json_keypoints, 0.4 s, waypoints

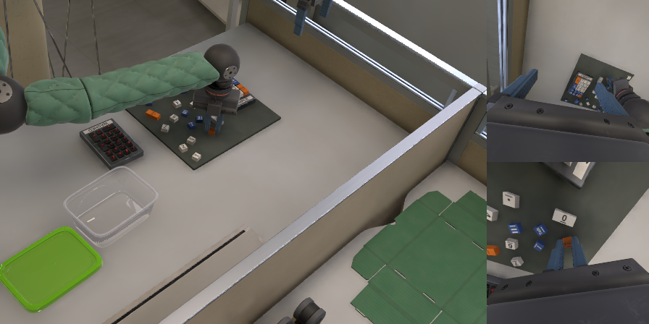R 739 11 27, 0 0 -100, 86 51 0, 16. L 821 259 286, 0 0 -100, 0 -100 0, 110. Camera 1389 -927 1088, -35 60 -72, 78 61 13
{"right": {"points": [738.7, 11.4, 147.4, 723.4, 1.9, 27.5, 754.0, 20.0, 27.4]}, "left": {"points": [820.8, 258.9, 405.6, 820.6, 193.9, 285.5, 820.5, 323.9, 285.6]}}

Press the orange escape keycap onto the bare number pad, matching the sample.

{"right": {"points": [738.2, 10.6, 151.0, 724.9, 2.4, 31.0, 751.6, 18.1, 31.0]}, "left": {"points": [820.6, 258.7, 405.6, 820.5, 193.8, 285.6, 820.5, 323.8, 285.7]}}
